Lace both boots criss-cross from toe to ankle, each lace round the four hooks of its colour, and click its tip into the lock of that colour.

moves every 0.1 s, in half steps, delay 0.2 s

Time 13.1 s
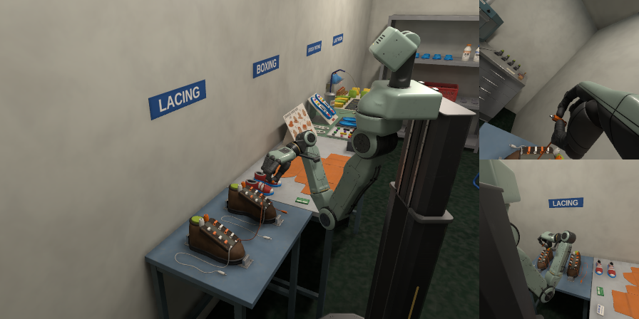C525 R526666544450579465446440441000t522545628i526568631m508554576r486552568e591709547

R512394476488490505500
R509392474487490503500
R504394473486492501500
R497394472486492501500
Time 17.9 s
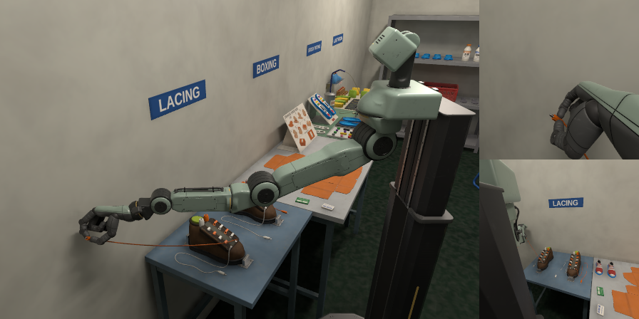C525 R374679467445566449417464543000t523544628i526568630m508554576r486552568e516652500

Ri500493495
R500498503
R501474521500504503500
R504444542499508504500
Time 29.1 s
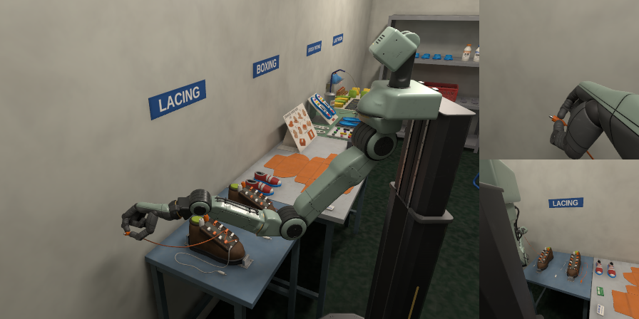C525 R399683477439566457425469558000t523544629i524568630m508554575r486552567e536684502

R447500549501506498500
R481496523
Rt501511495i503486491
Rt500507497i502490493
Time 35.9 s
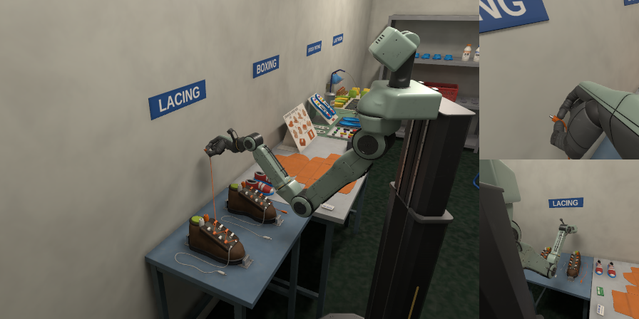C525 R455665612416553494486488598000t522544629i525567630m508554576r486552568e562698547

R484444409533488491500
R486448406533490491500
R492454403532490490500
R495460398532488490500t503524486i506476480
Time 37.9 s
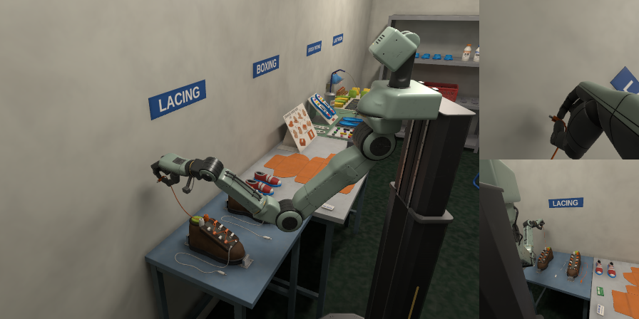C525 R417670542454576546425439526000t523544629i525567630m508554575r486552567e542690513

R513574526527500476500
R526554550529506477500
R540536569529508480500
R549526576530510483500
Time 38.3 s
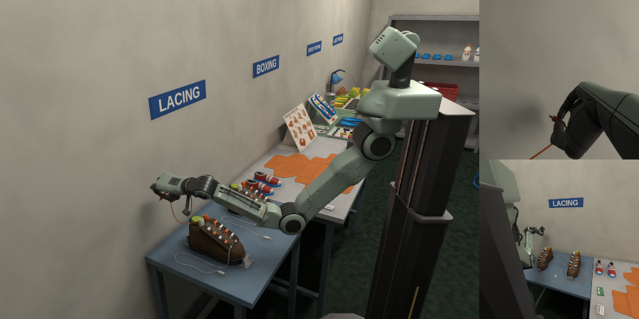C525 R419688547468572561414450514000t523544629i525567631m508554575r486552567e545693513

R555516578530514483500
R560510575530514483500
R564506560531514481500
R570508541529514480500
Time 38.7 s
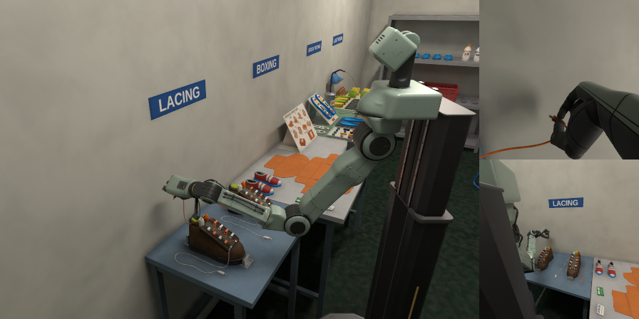C525 R431692564483560578409460511000t523544629i525567631m508554575r486552567e552698516

R569512510529510480500
R568516473531504478500
R561524444530500476500
R550532427527496473500
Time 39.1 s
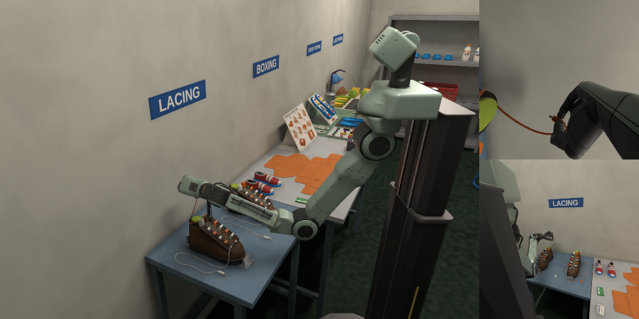C525 R447694571497543590405472510000t523544629i525567631m508554575r486552567e562704515

R537546432524492473500
R526562452521492471500
R517556473516496477500
R507526488507498488500
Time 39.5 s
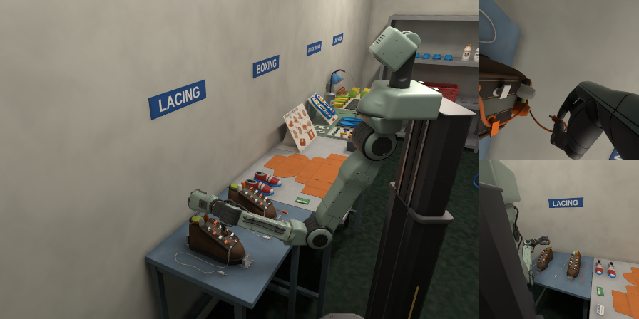C525 R457702557499524597400490502000t523544629i525567631m508554575r486552567e572709510

R503506497
hold
hold
hold
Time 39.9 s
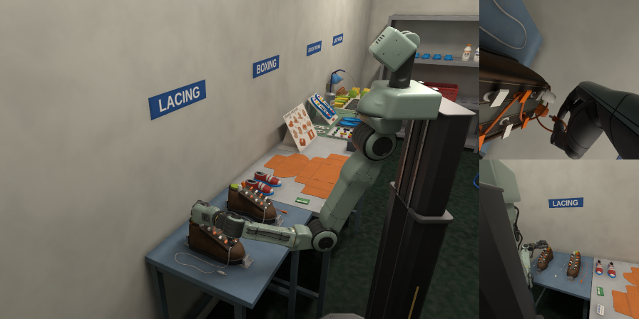C525 R459707555500519598400499500000t523544629i525567631m508554575r486552567e573709510

hold
R500500497
hold
hold
hold
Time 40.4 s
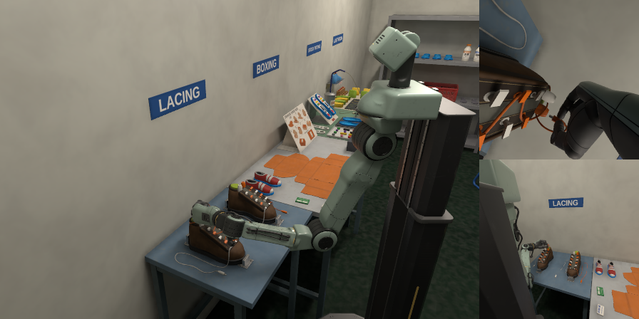C525 R459707555500519598400499500000t523544629i525567631m508554575r486552567e573709509

R501502498496500505500
R501504496491500508500
R503506497
R501508498
R500510500
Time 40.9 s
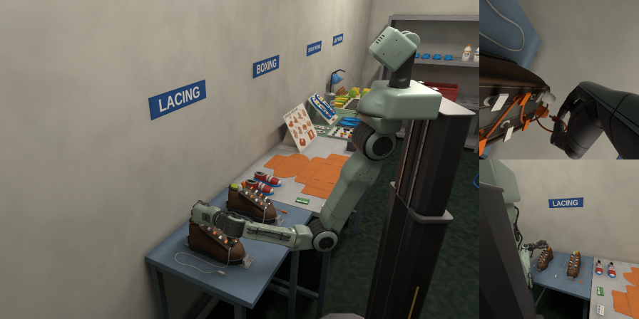C525 R459708554499523597400495500000t523544629i525567631m508554575r486552567e574710510

R500512500
R500514500
R500516500
R500518500499500502500
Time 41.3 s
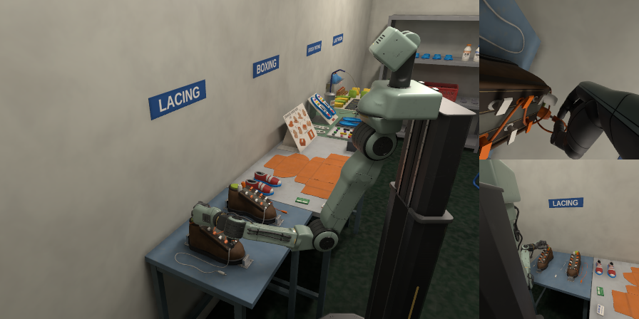C525 R459709554499523597400495500000t523544629i525567631m508554575r486552567e574710510

R498522499
R500526500500500503500i507473476
R499526502500500503500
R499528502499500502500t506527481i506474480
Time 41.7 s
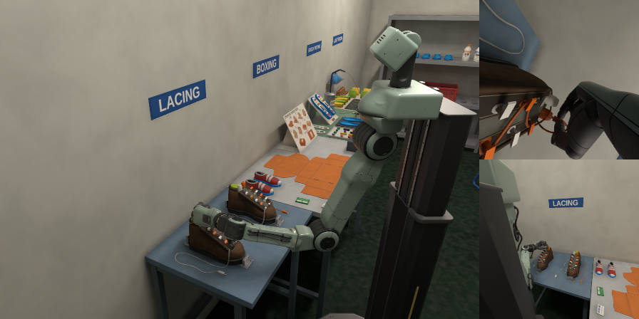C525 R459710554498523597400493500000t520545629i524568631m508554575r486552567e575710510

R502526501500500503500
hold
R500520500
R500512500499500494500
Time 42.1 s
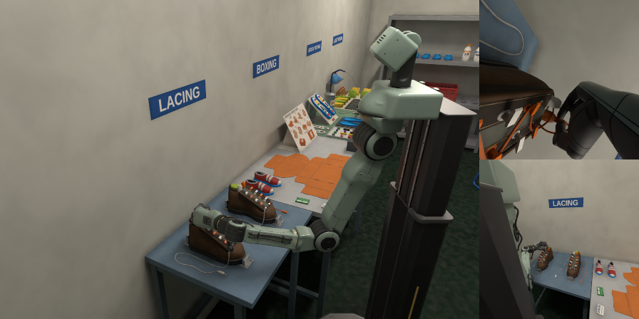C525 R459712554498523597401489500000t518546628i524568631m508554575r486552567e575710510

R500504500500500490500
R500502500
R500502500501500496500
hold
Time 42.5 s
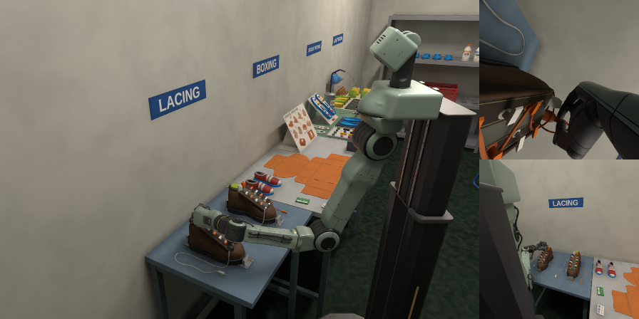C525 R459712554498523597400493500000t519546628i525568631m508554575r486552567e575710510

hold
R500502500500500500500
R500500500t505520487i504479486
Rt502507496i501492496
Rt500499500i499500500
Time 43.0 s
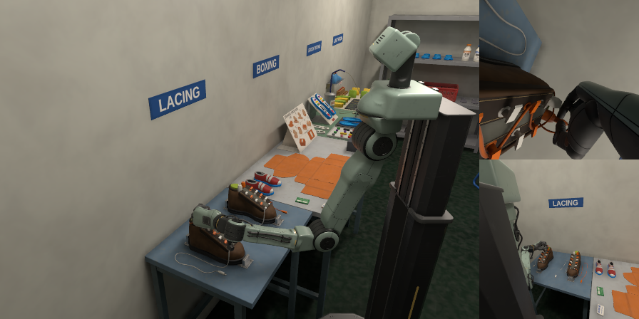C525 R459712554498523597400494500000t519546628i525568631m508554575r486552567e575710510

Ri500501500
Rt500499500
Rt500499500i500501500
R500500503t500497500i500503500
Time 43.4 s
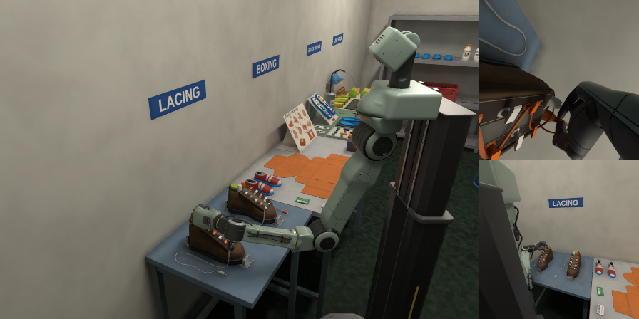C525 R459712554498523597400494500000t519544628i525570632m508554575r486552567e575710510

Rt501493500i499507499m500499504r500499503
Rt502491500i499509498m500498508r501497507
Rt502495500i499505499m500499510r501497508
Rt502498501i500501500m500499508r501498508
Rm500500506r500500506
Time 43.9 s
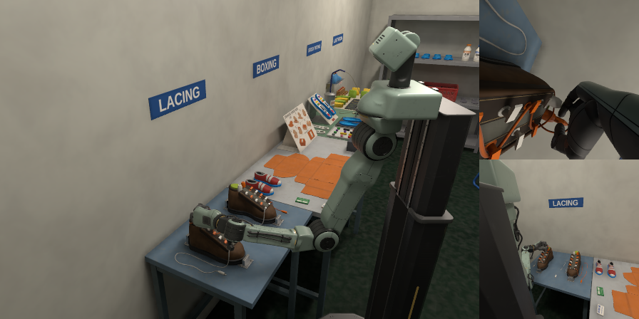C525 R459712554499523597400494500009t520536628i524577630m508552581r486549572e575710510

R501500498r500500504
R500494490i500499500
R501488477m500500501
R501478467
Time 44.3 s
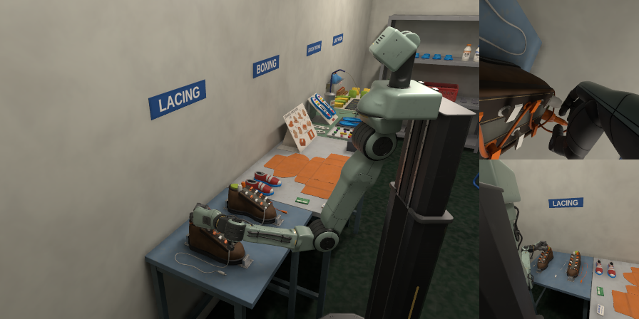C525 R459712554499523597400494500010t522536629i524577631m508552588r487549579e575710509

R504468460497500500500t500499500i499501500
R513462449486496501500
R524464439473490501500
R529470439469488500500i500501500
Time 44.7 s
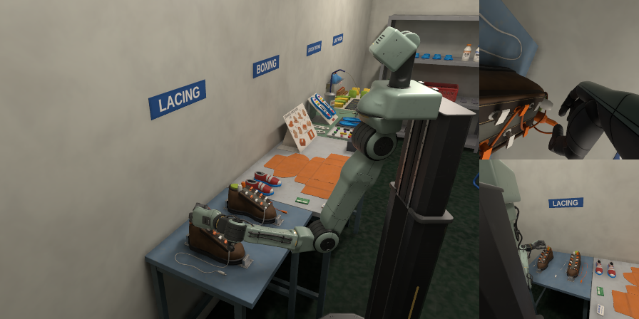C525 R460706546498525597400494499010t522535629i523577631m508552589r487548579e574710507

R528478443469486500500
R526490446468486497500
R526502449469484493500
R524512452471482492500
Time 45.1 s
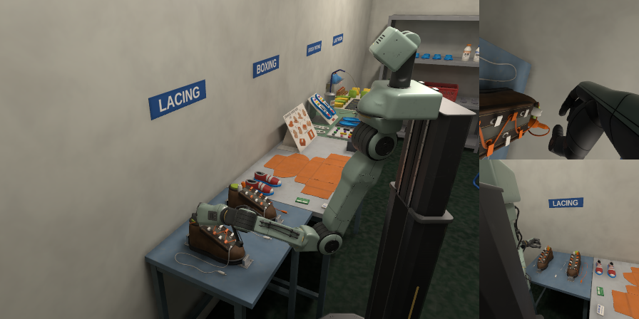C525 R465701532488547588401491491011t522535629i523578631m508552589r487548579e578711506

R524522455470482489500
R523534459472484487500
R519544464472484487500
R518550468471484484500
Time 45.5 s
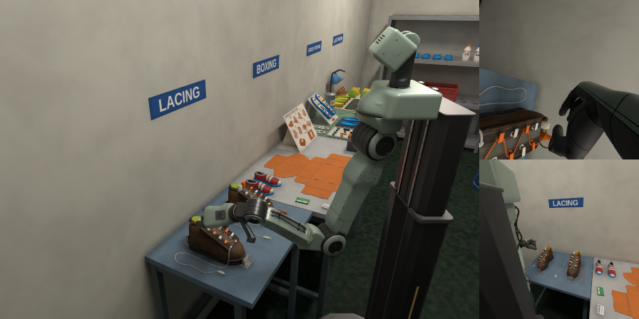C525 R470705521481566573402495479011t522535629i523578631m508552589r487548579e581712507

R517556473473482483500
R513558477473484483500
R510562482471486484500
R506566489471486484500
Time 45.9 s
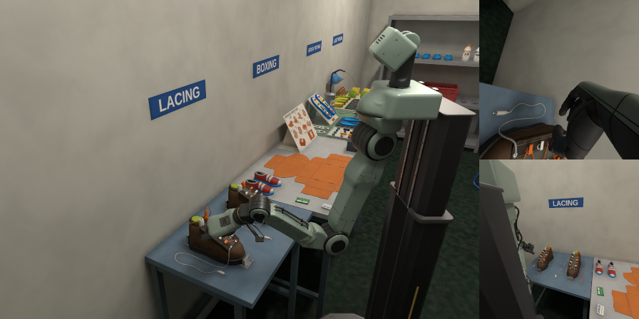C525 R474718513481581555406500467011t522535629i523578631m508552589r487548579e585713509

R505568494470488483500
R503566500469490485500
R502564504469490487500
R499560507470492489500
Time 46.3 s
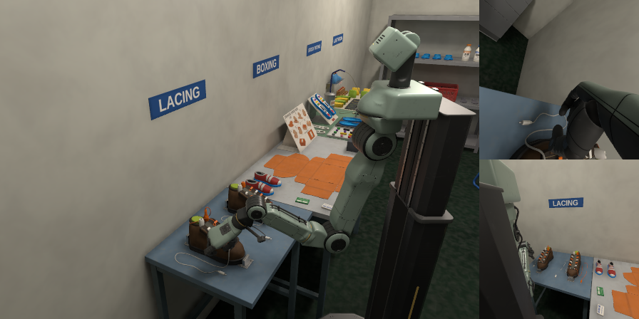C525 R476733509487593534410503457011t522535629i523578631m508552589r487548579e586714513

R501552508473496488500
R501534506482498493500
R500516503491500498500
R502504501496500499500
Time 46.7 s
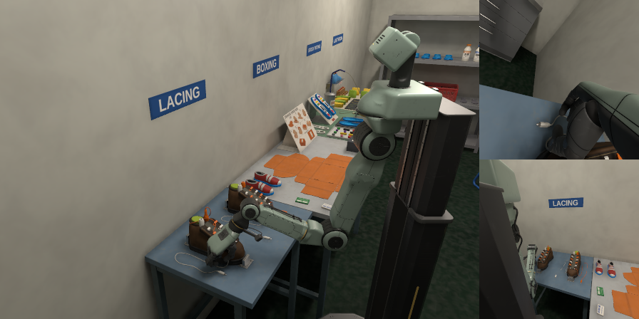C525 R476745510494599513412501453011t522535629i523578631m508552589r487548579e586713516

hold
hold
hold
hold
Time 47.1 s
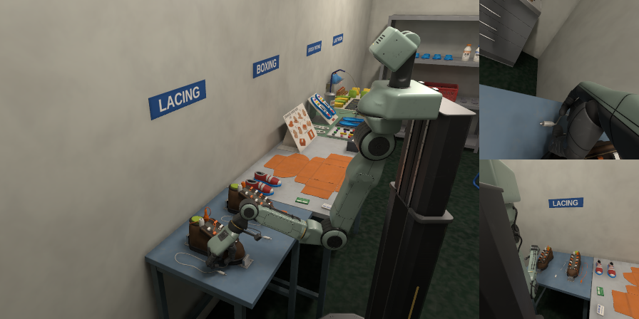C525 R476746510495599510412500452011t522535629i523578631m508552589r487548579e586713516

R498524499
R498544499500498500500
R498544499
R498532499
R501524498
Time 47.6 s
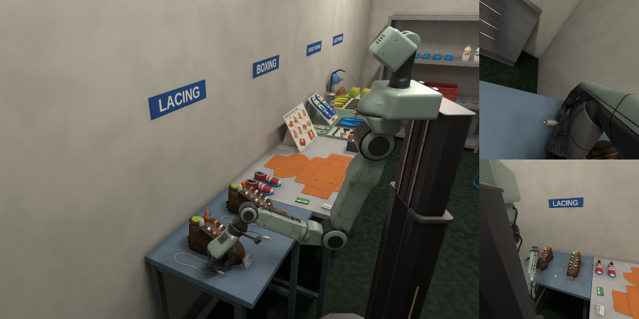C525 R476752510495599510413501452011t522535629i523578631m508552589r487548579e587714516

R502518501
R502512501
hold
hold
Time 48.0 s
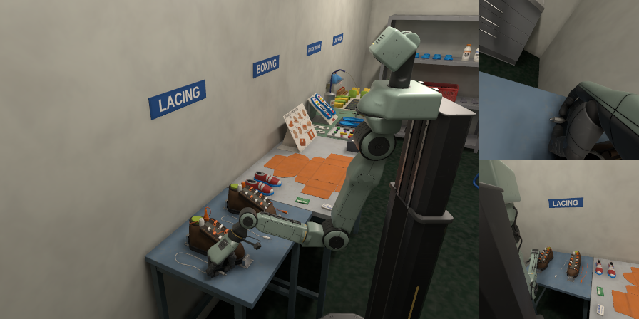C525 R476757510494599510413500452011t522535629i523578630m508552589r487548579e588714516

Rt501502500i500499501
Rt500505500i500496501
hold
Ri500496501
Ri500496501
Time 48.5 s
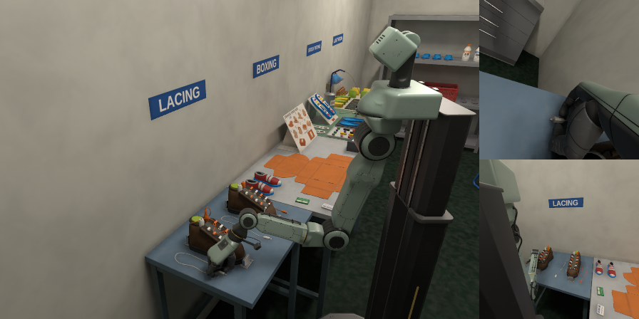C525 R476757510494599510413500452006t522539629i524575630m508552589r487548579e588714516

Ri500496501
Rt500501500i500496501
Rt500503500i500496501
Rt500504500i500496501
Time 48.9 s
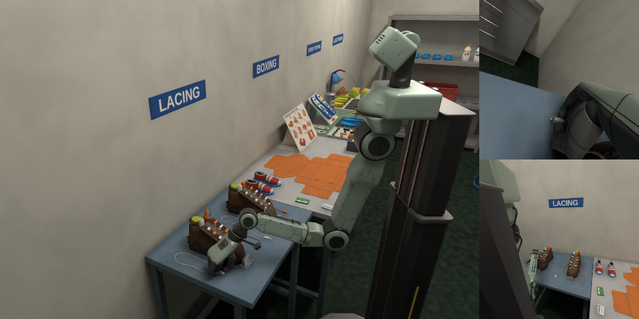C525 R476757510494599510412500452002t522540629i524570630m508552589r487548579e588714516

Rt501500499i500500501
Rt501501498i500499499m500500499r500500499
Rt501503497i501498498m500500496r500500496
R502504501t500503499
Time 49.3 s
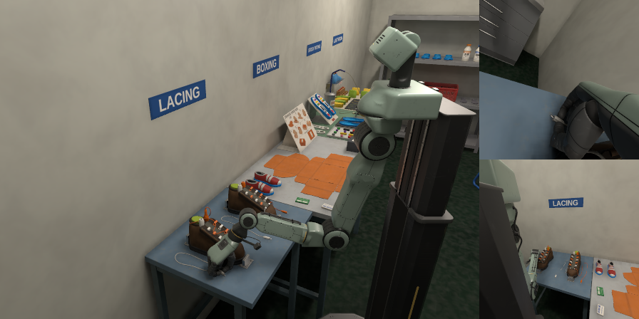C525 R476757510494599510412500452000t522541629i524568630m508552589r487548579e588714516

R501496498i500497500m500500496r500500496
R501486498m500500496r500500497
R500480500t500503499i500497499m500500496r500500497
R500476500i501497498m500500496r500500497
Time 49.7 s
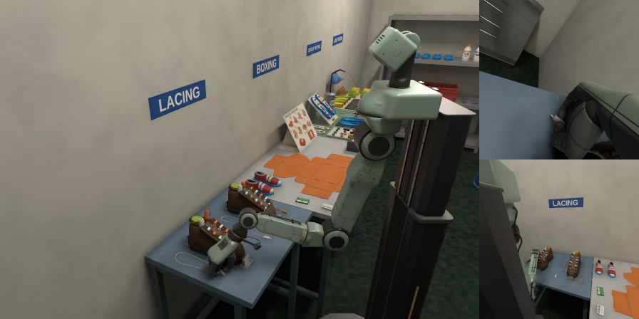C525 R476756510495599510413500452000t522542628i525568630m508552584r487548574e588714516

R500470500t501504499m500500496r500501497
R499464502m500501497
R500476500r500501498
R500492500
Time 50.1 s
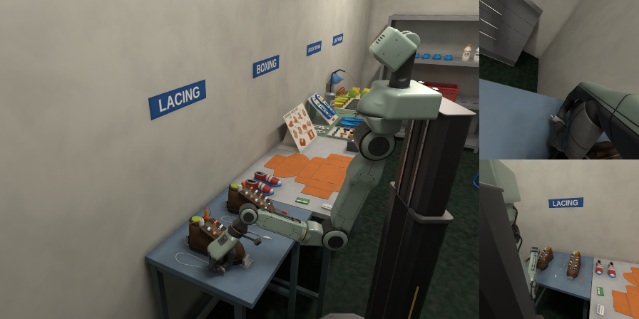C525 R476749510494599510413500452000t522542628i525568630m508552579r487549571e586714516

Rt500503499i500496498r499501499
hold
R501492498499500502500t500504499i500495498
R510456490489500504500t501509496i502491495m500500501r500500501
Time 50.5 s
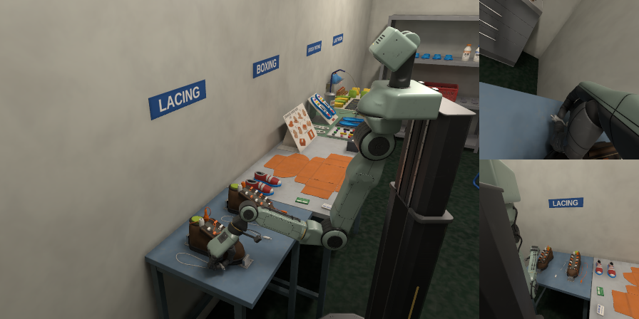C525 R476748510495599510413500452000t522543628i525568630m508553578r486550569e586713516

R520416482478498508500t502514493i503486492m500501500r500501500
R525396479474496510500m500501499r500501499
R529396480474496507500m500501498r500501498
R529398480474496507500m500500498
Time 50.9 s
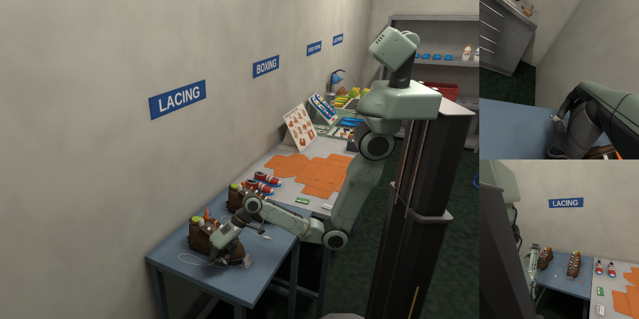C525 R479733506489599497414489451000t522544628i526567631m508554578r486551569e588714517

R528398479475494508500i502486491
R529398480477492509500m500500499r500500499
R530396483477492509500
R530396483477492509500
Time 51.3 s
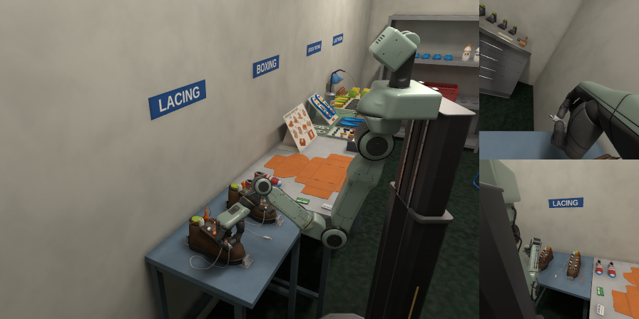C525 R485710501482596479417474451000t522544628i525567630m508554576r486551568e587714518

R528398482478490511500
R528398484478490511500
R528396484477490512500
R529396487477488512500
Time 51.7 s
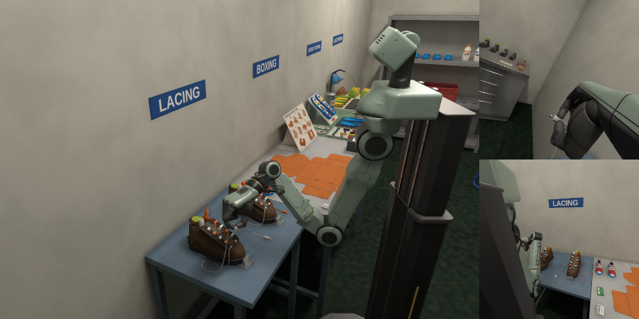C525 R491687496475589463423459451000t522544628i525567630m508554576r486551567e582712521

R529396487478488511500
R526396490480488512500
R526396490480488512500
R528396494480488512500
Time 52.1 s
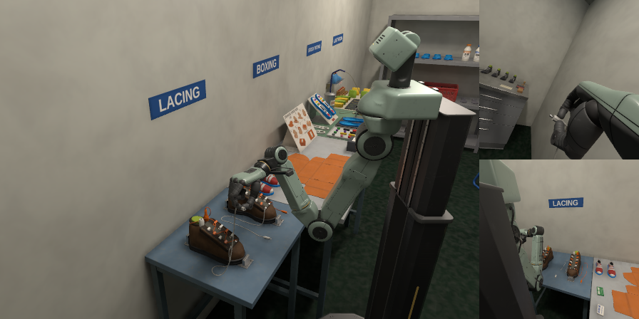C525 R497663493471580448432444453000t522544628i525567630m508554576r486551567e574709526

R527396499480488512500
R524396502478488511500
R522398505480488509500
R521396512480490509500
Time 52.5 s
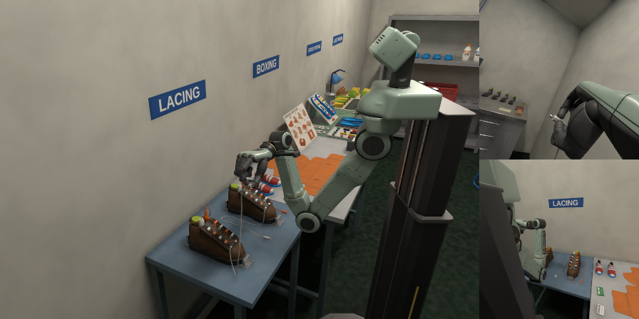C525 R503640492469568434441432457000t522544628i525567630m508554576r486551567e563703534

R520396519480494509500
R518398528480498509500
R514402537480500509500
R508408553478506508500
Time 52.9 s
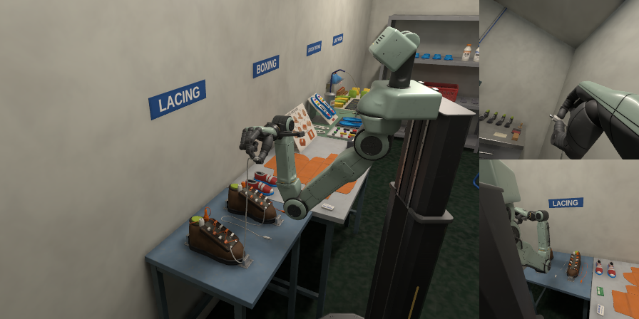C525 R508617495468556424449422464000t522544628i525567630m508554576r486551567e553694544

R502418567478510505500t502513495i503485491
R498432581477514502500
R492448592478518498500
R486470599479520494500
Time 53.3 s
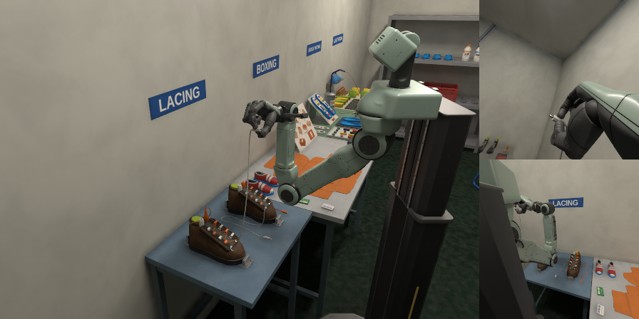C525 R508598509460543419450416480000t522544628i525567631m508554576r486551567e552686558

R480486603481520492500
R478498606481520492500
R477506608482520490500
R479512607482520490500
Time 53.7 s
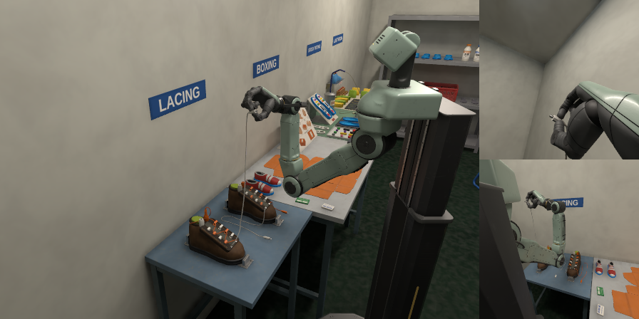C525 R505593532450533420444417501000t522544628i525567631m508554576r486551567e560686567

R482516607482520490500
R486524605483518489500
R490530603483518489500
R496536600483518489500
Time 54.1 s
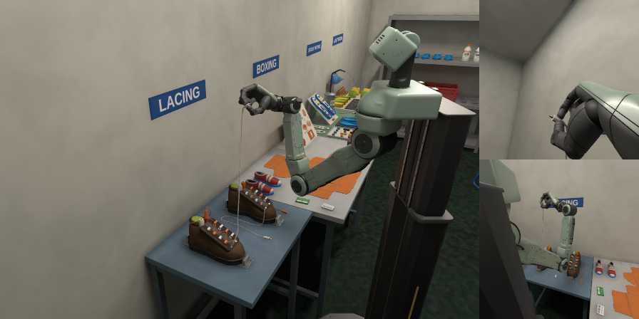C525 R501596556441526423439423520000t522544628i525567631m508554576r486551567e569688572

R500544598483518489500
R505550595482518488500i503485489
R512554590482518488500
R517560586483516486500
